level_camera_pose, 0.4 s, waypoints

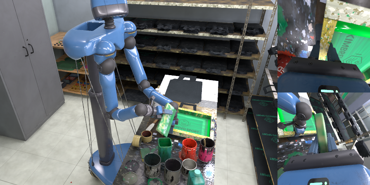R 177 917 1197, 82 43 38, 57 -71 -43, 26. L 228 1201 1351, -1 100 0, 30 0 95, 28. Base. Camera 1255, -1 53 85, 100 2 0
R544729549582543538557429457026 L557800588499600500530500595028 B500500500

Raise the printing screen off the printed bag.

R544729550582543538557429458000 L563778586508600498530500595000
